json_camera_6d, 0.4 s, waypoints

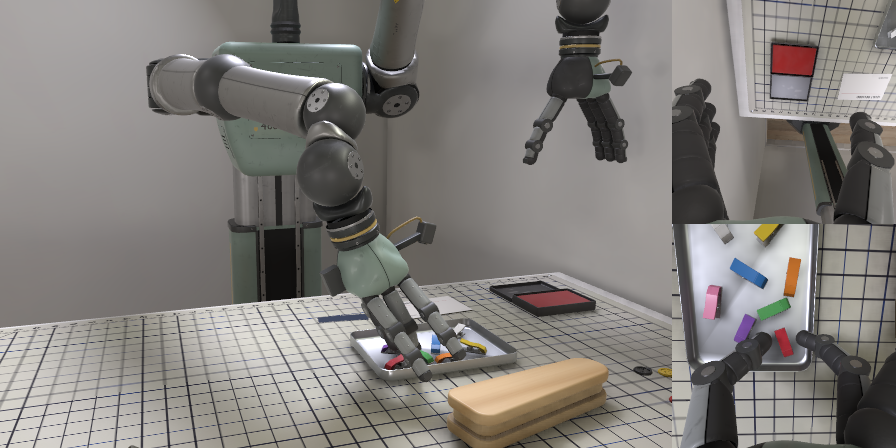R 80 149 759, 37 89 26, 38 11 -92, 23, tips 0 -21 145, 23 102 129, 0 19 146, -23 102 129. L 373 -112 960, 0 98 20, -96 6 -29, 126, tips 0 76 145, 23 -74 147, 0 -74 147, -23 -74 147. Camera 331, -1 -98 -20
{"right": {"position": [0.080, 0.149, 0.759], "rotation": [0.849, -0.442, 0.291, 0.375, 0.115, -0.920], "gripper": 0.023, "thumb": [0.000, -0.021, 0.145], "index": [0.023, 0.102, 0.129], "middle": [0.000, 0.019, 0.146], "ring": [-0.023, 0.102, 0.129]}, "left": {"position": [0.373, -0.112, 0.960], "rotation": [0.294, 0.188, -0.937, -0.956, 0.062, -0.287], "gripper": 0.126, "thumb": [0.000, 0.076, 0.145], "index": [0.023, -0.074, 0.147], "middle": [0.000, -0.074, 0.147], "ring": [-0.023, -0.074, 0.147]}}

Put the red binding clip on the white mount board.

{"right": {"position": [0.079, 0.161, 0.761], "rotation": [0.849, -0.441, 0.292, 0.376, 0.115, -0.920], "gripper": 0.023, "thumb": [0.000, -0.021, 0.145], "index": [0.023, 0.102, 0.129], "middle": [0.000, 0.020, 0.147], "ring": [-0.023, 0.102, 0.129]}, "left": {"position": [0.373, -0.112, 0.961], "rotation": [0.294, 0.187, -0.937, -0.956, 0.063, -0.287], "gripper": 0.126, "thumb": [0.000, 0.076, 0.145], "index": [0.023, -0.074, 0.147], "middle": [0.000, -0.074, 0.147], "ring": [-0.023, -0.074, 0.147]}}
